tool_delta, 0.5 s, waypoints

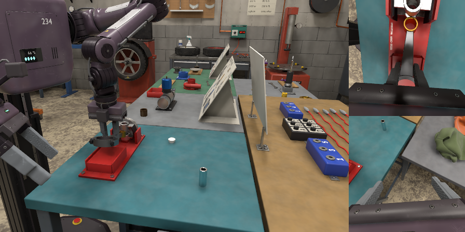R -229 237 384, 61 79 9, 34 -16 -93, 110. L -207 355 737, 1 100 8, 98 1 -18, 28. Base. Camera 438, 0 35 94, 100 -1 0

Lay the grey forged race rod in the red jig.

R500500500 L511500508499511500484
